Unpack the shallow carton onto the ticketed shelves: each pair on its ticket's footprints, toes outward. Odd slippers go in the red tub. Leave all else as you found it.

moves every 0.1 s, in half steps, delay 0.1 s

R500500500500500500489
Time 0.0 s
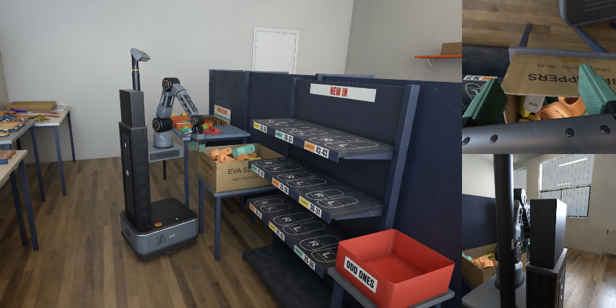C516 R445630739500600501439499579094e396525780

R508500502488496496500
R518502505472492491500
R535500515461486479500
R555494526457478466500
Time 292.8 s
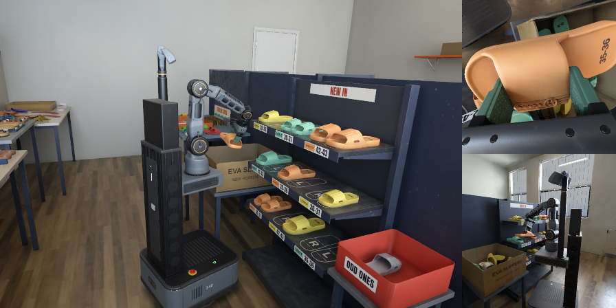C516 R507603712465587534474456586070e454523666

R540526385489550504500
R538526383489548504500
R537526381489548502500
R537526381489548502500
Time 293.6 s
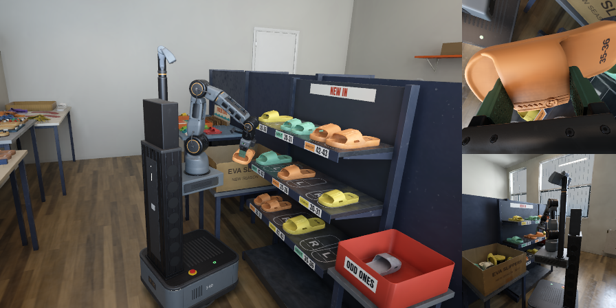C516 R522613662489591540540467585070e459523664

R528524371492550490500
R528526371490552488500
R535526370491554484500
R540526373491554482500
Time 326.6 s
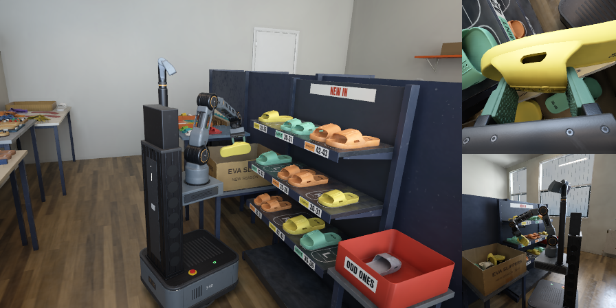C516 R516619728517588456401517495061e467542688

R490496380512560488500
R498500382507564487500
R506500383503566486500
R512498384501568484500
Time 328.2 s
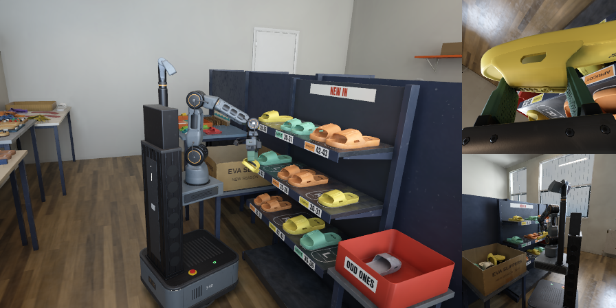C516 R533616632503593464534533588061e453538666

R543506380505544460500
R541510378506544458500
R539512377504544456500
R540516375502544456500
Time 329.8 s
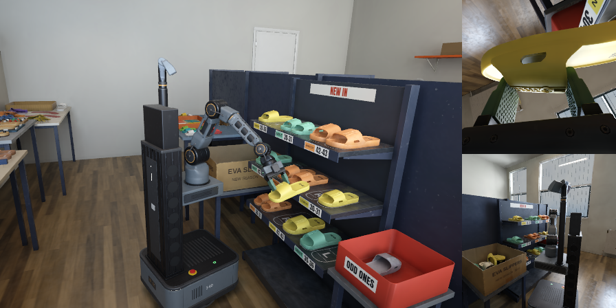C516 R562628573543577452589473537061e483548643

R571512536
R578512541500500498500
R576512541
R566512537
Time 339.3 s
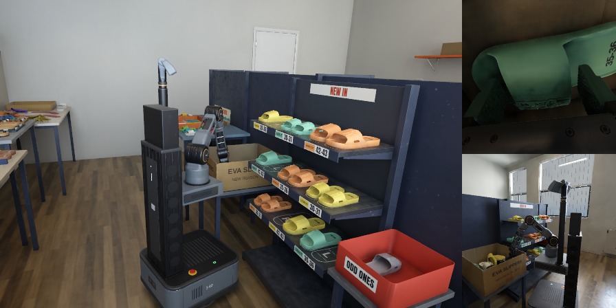C516 R496689763518598510585480548092e474565722

R500500500500500500460
R500500500500500500460
R500500500500500502460
R500500500500500502490
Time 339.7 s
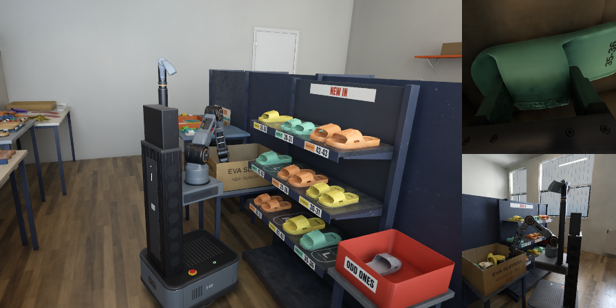C516 R496689763518598510586480548070e474565722

R500496500500500500490
R500478502500500500490
R501454504
R505438507
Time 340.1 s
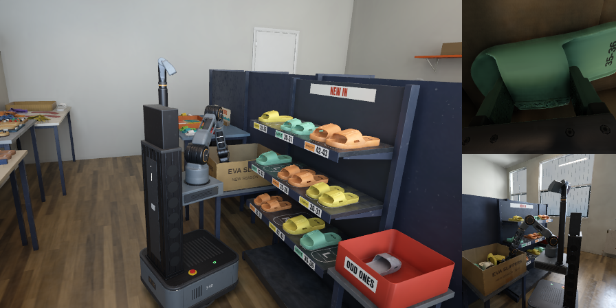C516 R496687764517598510586480548070e474564721

R505434507
R503456505
hold
hold
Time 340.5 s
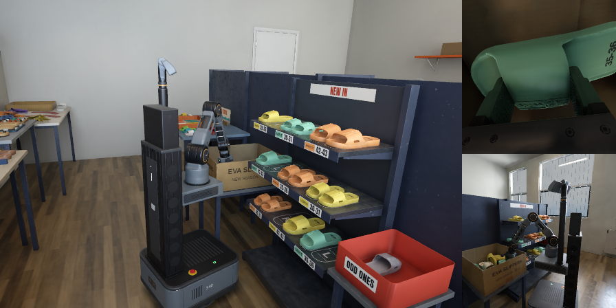C516 R497675765517598510586480548070e471557714

hold
R504470503
R505442505
R506420509500500498500
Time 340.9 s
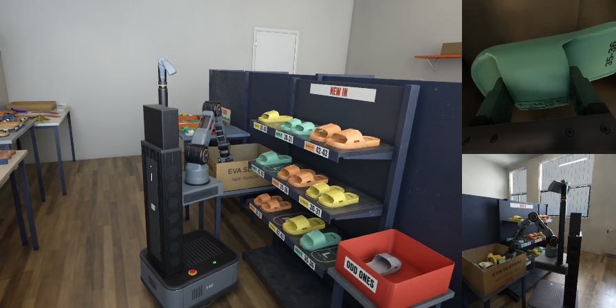C516 R497673765517598510586480548070e471556713

R508412512
R510394512
R514378511500500498500
R515370505
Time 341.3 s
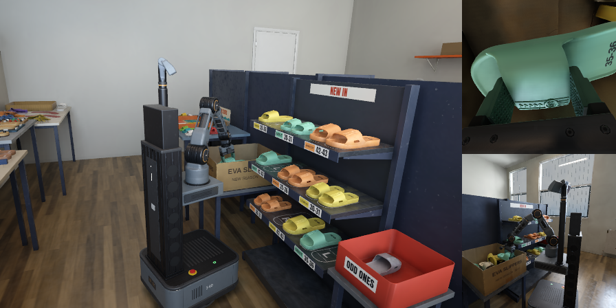C516 R499654767518598510585479548070e468549703

R514366499502500498500
R516366489504500501500
R518368481504498501500
R520370471506496501500
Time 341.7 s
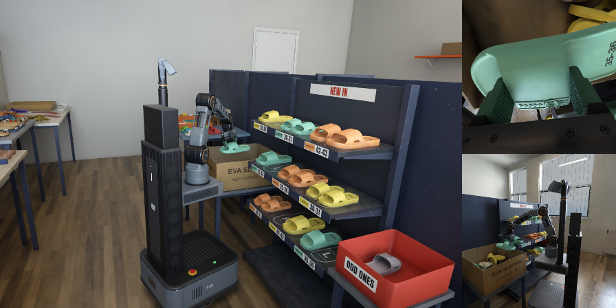C516 R502625767519598512585478548070e463543690

R521372465508494501500
R524374460507494503500
R527376456509492504500
R528378450512492502500
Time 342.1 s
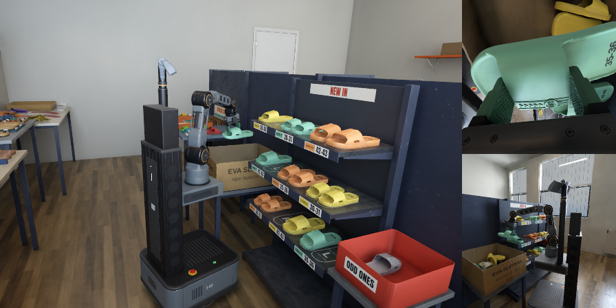C516 R507597760516597518584477550070e459539677

R531380445514492501500
R533386441515492497500
R537390436514492492500
R542396429513492486500
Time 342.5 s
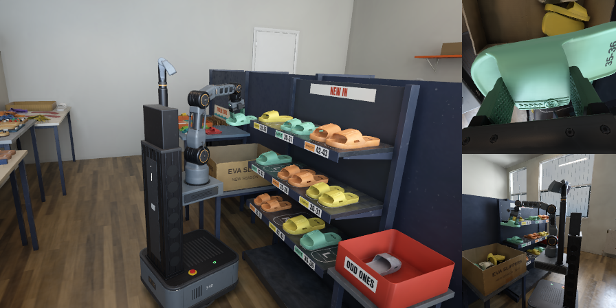C516 R513571749514595529580472553070e455538669

R549402422512494482500
R555414415508496477500
R558424409503498474500
R561434402497498473500
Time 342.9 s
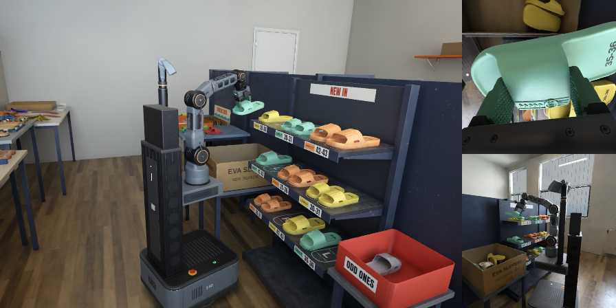C516 R524550732524589538573458554070e451538664

R564442398493498474500
R565452394490498478500
R563460392487498481500
R556468397485498483500
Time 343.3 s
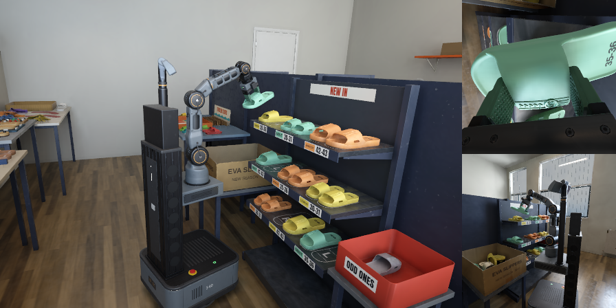C516 R537537710539585536563447557070e451538665

R548476405484498487500
R537484423487500492500
R529490442491500494500
R516494468494500497500
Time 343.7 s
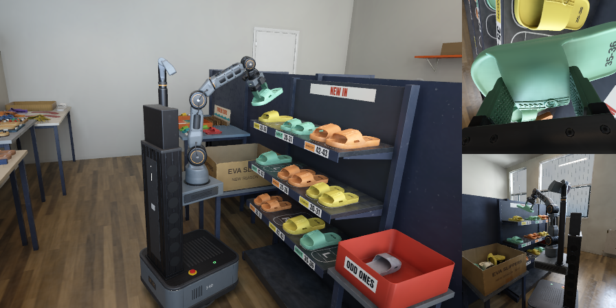C516 R547531690546584528557447563070e456538666

hold
hold
hold
B499500499
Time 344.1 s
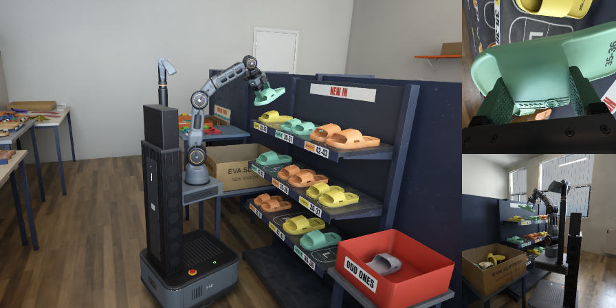C516 R549530686547584526556448565070e457538666

B493500491
R500500498 B482500475
B470501457
B460502443
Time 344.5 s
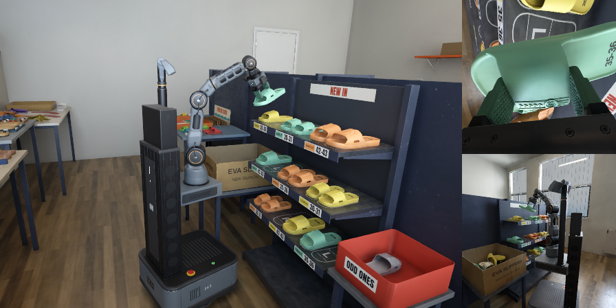C516 R547530681548584525558449563070e455538664

R498498498 B453503435
B450503433
B452503436
R500500500 B458502443
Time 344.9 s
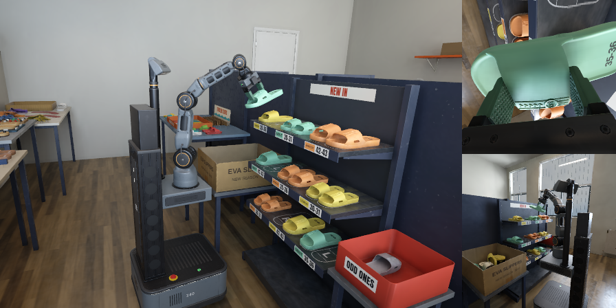C516 R533530650552584516569448551070e440538651

B466502455
R502500502 B477501470
B490500487
R505502505 B507500493
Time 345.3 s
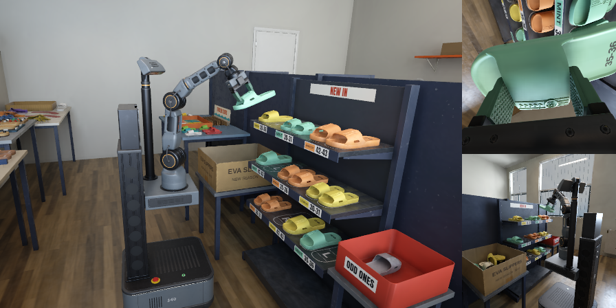C516 R519530628554584508575448541070e427538642

R503502504 B523500485
B535500474
B537499470
B528500477
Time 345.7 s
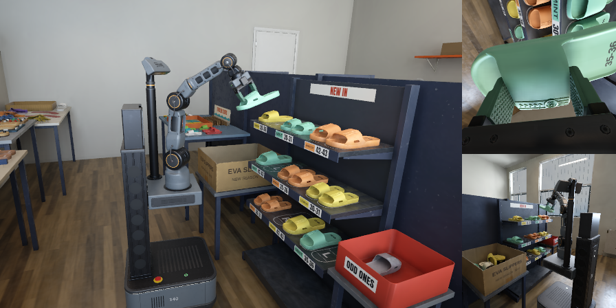C516 R526530627554584506577448538070e434538644

R498498499 B513500489
hold
hold
hold
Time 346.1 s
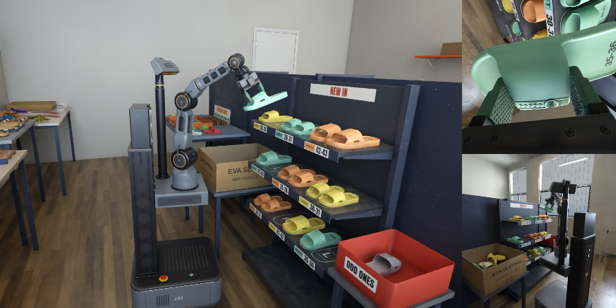C516 R533530623554584503579448534070e442538645

hold
hold
B500500499
B500500494
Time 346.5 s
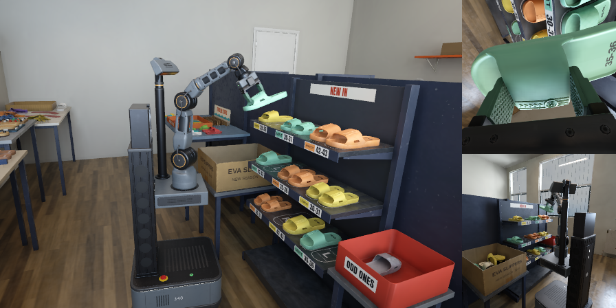C516 R533530624554584504578448534070e442538645

B500500489
B500500489
B504500493
B515500492
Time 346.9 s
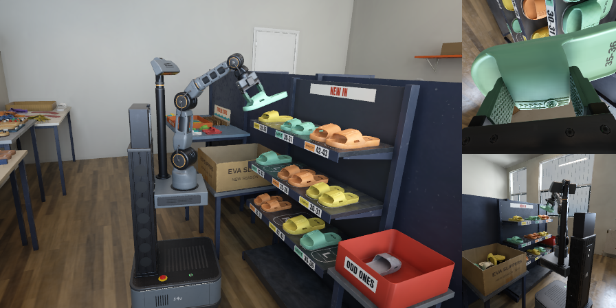C516 R532530621554584502579448532070e442538645

B530500485
B543499476
B552498470
B558498469
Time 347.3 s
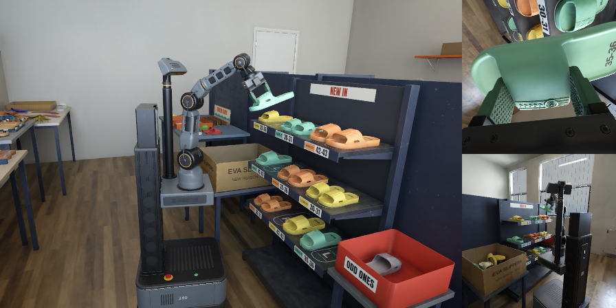C516 R542530619554584500580448529070e453538646

B560498471
B557498472
B550499474
R497498499 B540499481
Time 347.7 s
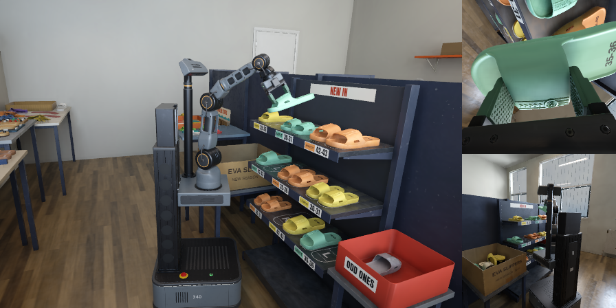C516 R565530612554584495583448522070e478538647

B527500487
hold
B494500501
B477500505
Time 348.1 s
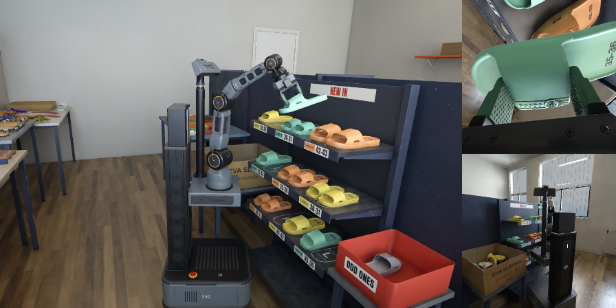C516 R576530608553584493584449518070e490538647

B467500507
B468500508
B479500506
hold
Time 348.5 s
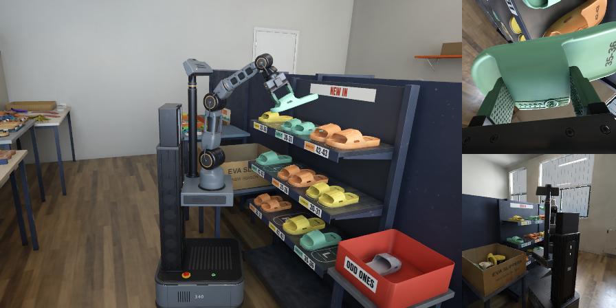C516 R563530609554584494583448519070e479538647

hold
hold
hold
hold
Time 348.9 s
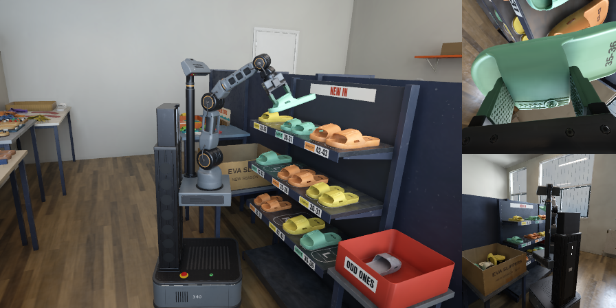C516 R562530610554584494583448520070e477538647

hold
R494514477499504503500
R487532449495506504500
R479550426494508507500
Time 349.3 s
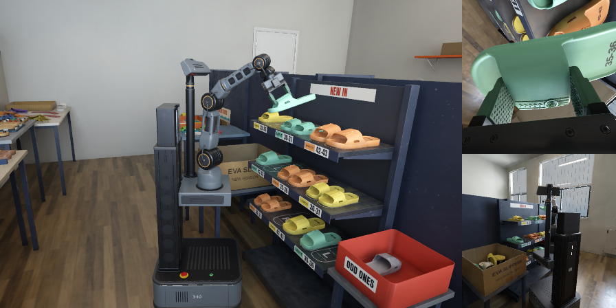C516 R562531608553585493584449519070e477538647

R469560415496510511500
R461572408499510512500
R458582405500510515500
R458590409505508515500
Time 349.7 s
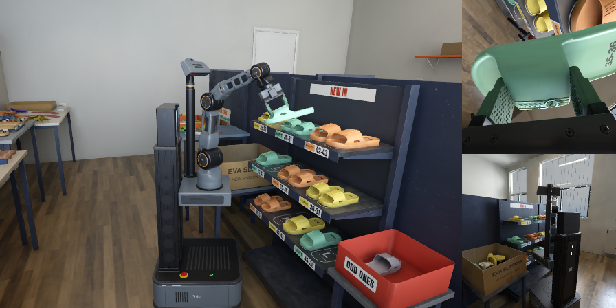C516 R556544590547588488588455514070e476538647

R458596416508504516500
R463604425511502515500
R471612432513500514500
R480620439512498512500
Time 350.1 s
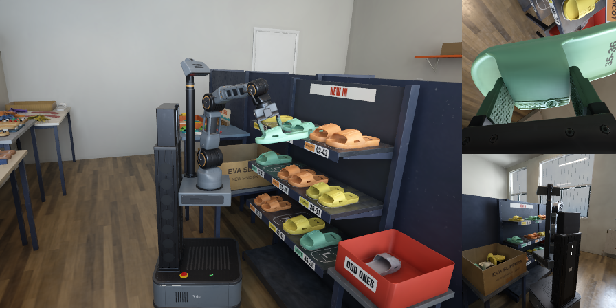C516 R547565572536593492593465509070e479539642

R488622446511496510500
R495624456510496507500
R501626460507494506500
R505628463504492505500
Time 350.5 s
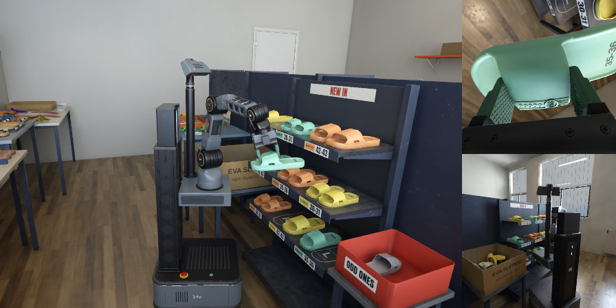C516 R544592560529596501595471508070e484541632

R506628466503492501500
R508628470502492499500
R509628472502492499500
R512628474502490499500
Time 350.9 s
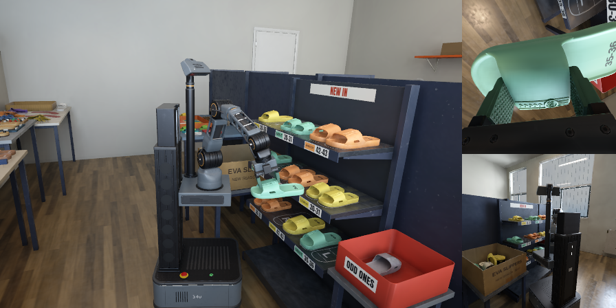C516 R545620553527596506595472513070e491546620

R513626476503490496500
R517626479503490496500
R519626480501488497500
R526624484501488497500
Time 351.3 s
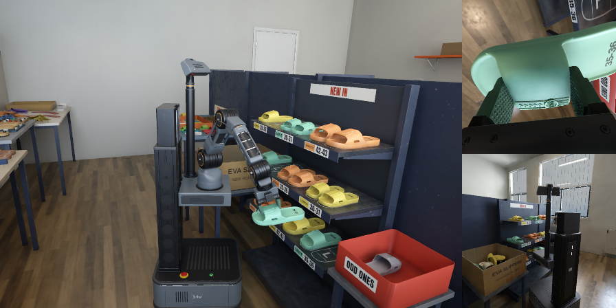C516 R547648548528596510594471519070e498556606

R531622486500488496500
R541620490497486495500
R548616495497486495500
R551604500496488497500
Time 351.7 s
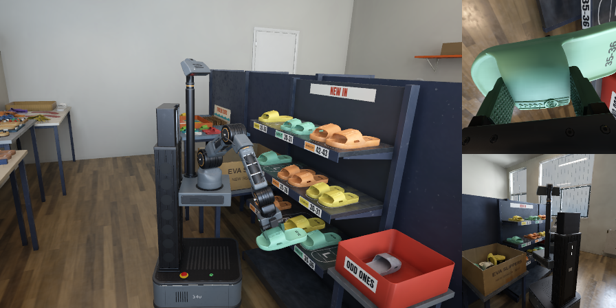C516 R554675545529595513591469528070e506572594

R554590506496490497500
R552562511496494497500
R547536516
R531512510
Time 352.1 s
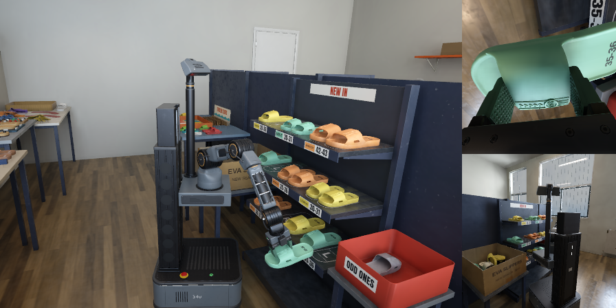C516 R564695546529595513588468535070e515588589

R512502503499498498500
hold
R500498500
R504500503
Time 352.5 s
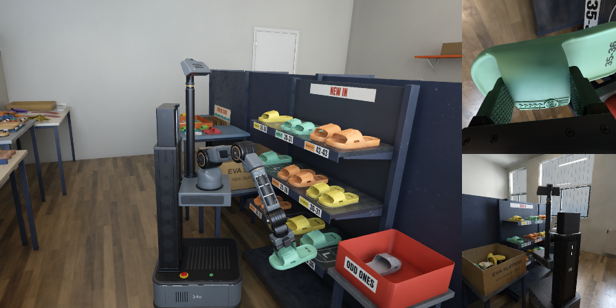C516 R568696547530595513587467536070e517590590

R526502514
R553508528
R576512540
R587512545
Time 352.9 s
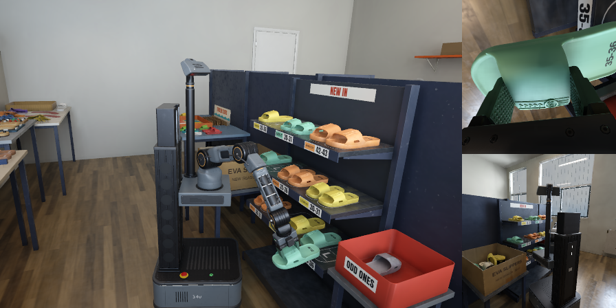C516 R574697550530595513587467536070e520591591

R587512545
R581512542502502499500
R563514530
R545514521
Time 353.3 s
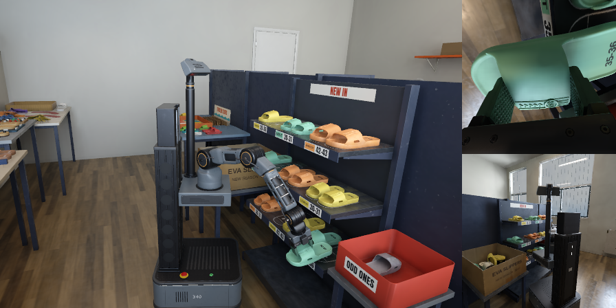C516 R592700559530595513588468536070e529599597

R527512511
R516508506499500498522
R508504503
hold
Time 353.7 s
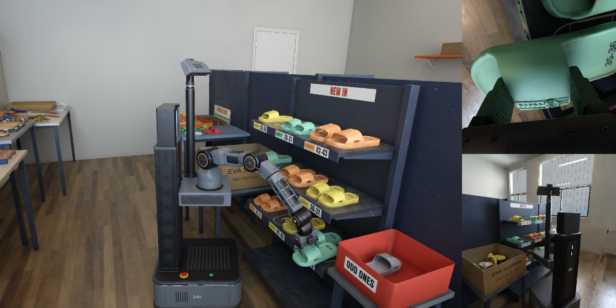C516 R599703563530595513588467535070e533604599

hold
hold
hold
R500500500502500499500
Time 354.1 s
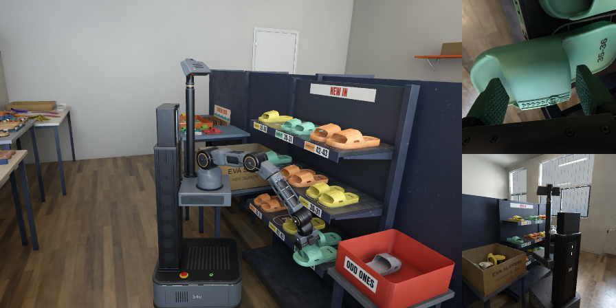C516 R599703563530594513588467535092e533604599

R501494502506498489500
R501488502511498473500
R500480500516500459500
R499476498519500451500
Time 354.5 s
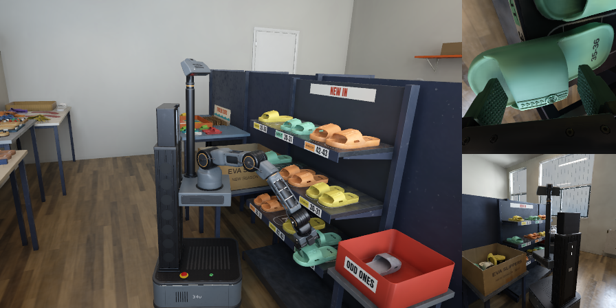C516 R600702563539590517584457534092e531603598

R497474499522500448500
R499474498520500449500
R512482503515500460500
R527490511509500476500
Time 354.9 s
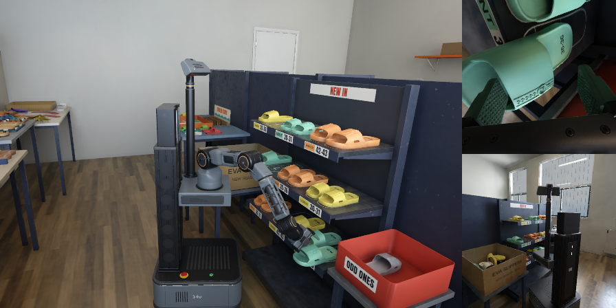C516 R599696563568567529562426525092e525602592

R544494519506500489500
R555496523
R558500526
R558500524
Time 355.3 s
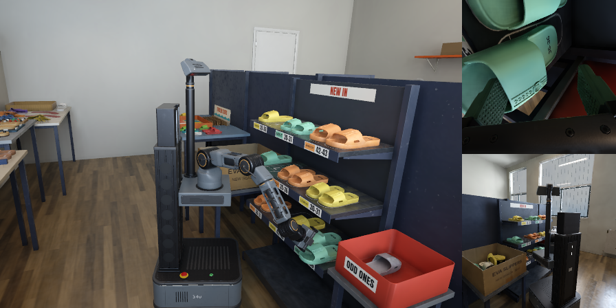C516 R608695566576557532553418521092e528607593

R555500523
R552498522
R544498519
R533500513
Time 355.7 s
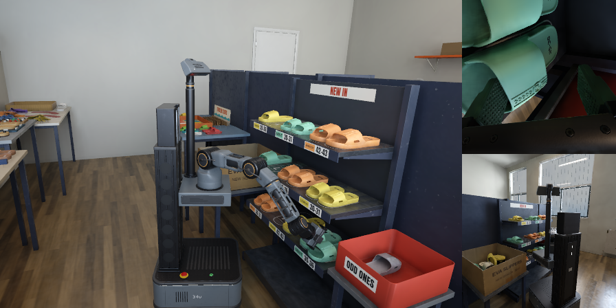C516 R620695571575557532553418521092e533612598

R517500508
hold
hold
hold
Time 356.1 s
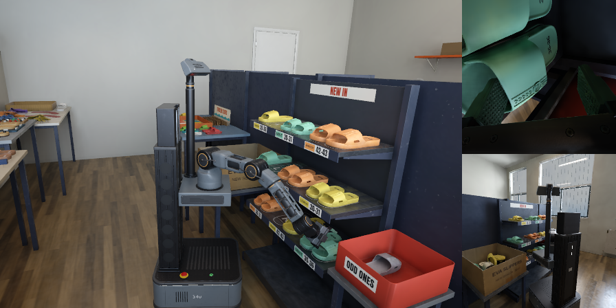C516 R624695573576557532553418521092e534615600

R481494491497500499500
R458488482497498499500
R439480473
R426478473499496503500
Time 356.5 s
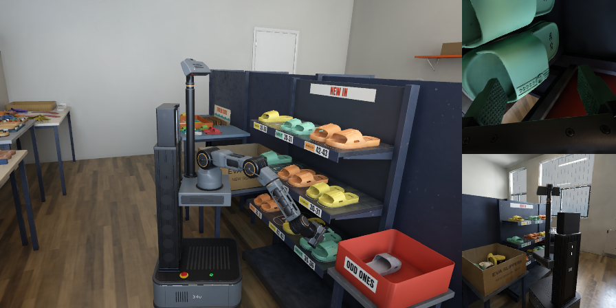C516 R618693570576557531553418523092e533611598

R407470481499492507500
R395464496501488511500
R389458518500482515500
R392454539502478519500
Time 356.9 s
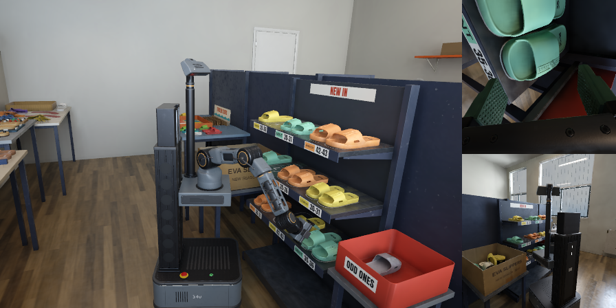C516 R598686568570561536555421526092e525597593

R398452561501474522500
R402450574502472523500
R408448583503470525500
R413446587503468525500
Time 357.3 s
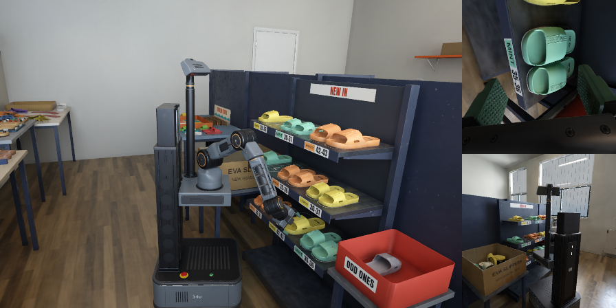C516 R576676581553570548561430536092e517577597

R417444592504468527500
R420442594504470527500
R427440598501472526500
R432438600499474527500
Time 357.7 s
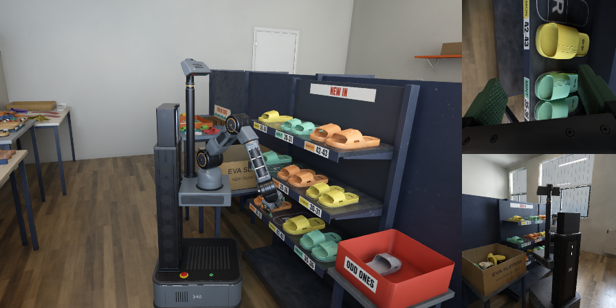C516 R559663601528577558564440549092e510560608

R437436602500478529500
R444438603498482529500
R450438605494486529500
R453440608491488528500
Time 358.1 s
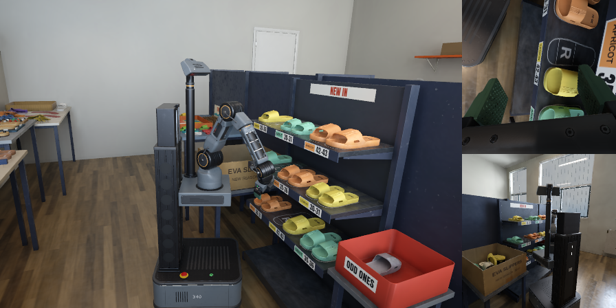C516 R546650623503581559566454559092e502547626

R457444611489494527500
R461448611486500526500
R466450611482506524500
R467454610480510518500
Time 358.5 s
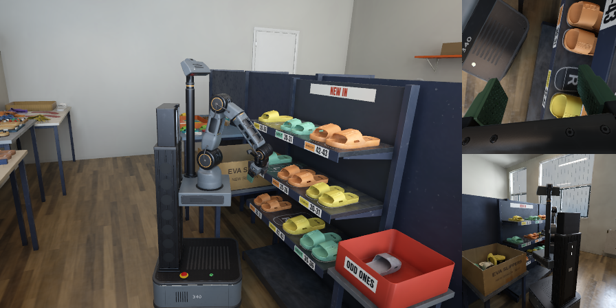C516 R537639646485585550572474565092e488540643

R467460608479514512500
R468464606481518507500
R469468603484518503500
R470472596487516500500
